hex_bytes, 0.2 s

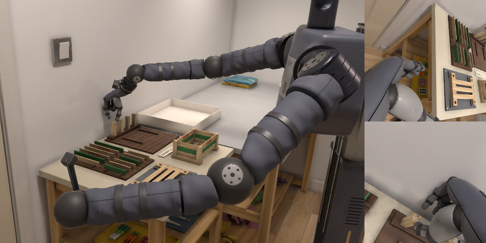R -265 508 1438, 0 100 0, -88 0 48, 14, tips 15 26 124, 16 67 126, 6 43 74, -10 40 66, -22 39 60. L -163 497 812, 59 26 77, 77 -49 -42, 96, tips 15 12 123, 21 -106 124, 4 -106 125, -13 -107 122, -28 -104 102. Camera 609, 1 34 94, 100 -4 0

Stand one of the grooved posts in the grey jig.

7FE7F98DC800809818DAE800800800800800800800800800800800800800800800800800800800800800000800800800800800800800800800800800800800800800
